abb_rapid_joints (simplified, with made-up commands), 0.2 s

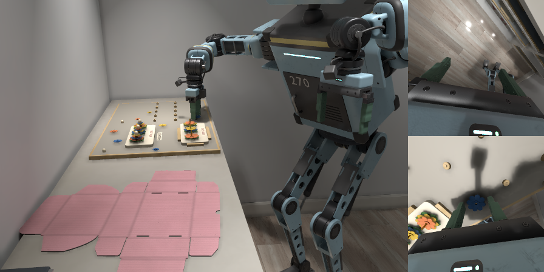R joints 99 85 -84 127 -99 81 -86, 367 -401 38, 0 0 -100, -79 -62 0, 52. L joints 1 121 29 109 115 -79 32, 450 394 214, 0 0 -100, 0 -100 0, 110. Torso joints 387. Base. Camera 1199 937 491, -51 -79 -33, -83 55 -2
T_ROB_R: MoveAbsJ [99.5,85.2,-84.1,126.5,-99.0,80.6,-86.0], v10, fine, tool0;
T_ROB_R: g_MoveTo 52.1;
T_ROB_L: MoveAbsJ [0.6,120.9,28.9,109.0,115.1,-79.2,31.5], v10, fine, tool0;
T_ROB_L: g_MoveTo 110.0;
Set_torso [386.7];
Set_base [0.0,0.0,0.0];

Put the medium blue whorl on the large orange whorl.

T_ROB_R: g_MoveTo 37.1;
Set_base [-0.1,-0.1,0.0];
